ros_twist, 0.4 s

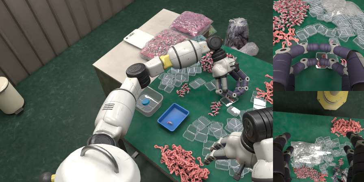R 549 158 279, 0 0 -100, -70 72 0, 202, tips 29 -117 235, 29 116 235, -29 116 235, -29 -116 235. L 798 654 36, 24 -70 -67, -93 -37 6, 0, tips 29 13 210, 29 -11 211, -29 -15 211, -29 15 211. Camera 245 -128 1197, -1 64 -77, 98 -15 -14

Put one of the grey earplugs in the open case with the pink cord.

right_twist: {linear: {x: 0.000, y: 0.000, z: 0.000}, angular: {x: 0.00, y: 0.00, z: 0.00}}
right_gripper: {position: 0.202}
right_thumb: {thumb_x: 0.000, thumb_y: 0.000, thumb_z: 0.000}
right_index: {index_x: 0.000, index_y: 0.000, index_z: 0.000}
right_middle: {middle_x: 0.000, middle_y: 0.000, middle_z: 0.000}
right_ring: {ring_x: 0.000, ring_y: 0.000, ring_z: 0.000}
left_twist: {linear: {x: -0.001, y: 0.000, z: 0.020}, angular: {x: 0.00, y: 0.00, z: 0.00}}
left_gripper: {position: 0.010}
left_thumb: {thumb_x: 0.000, thumb_y: 0.012, thumb_z: 0.001}
left_index: {index_x: 0.000, index_y: -0.016, index_z: 0.002}
left_middle: {middle_x: 0.000, middle_y: -0.009, middle_z: 0.003}
left_ring: {ring_x: 0.000, ring_y: 0.008, ring_z: 0.001}
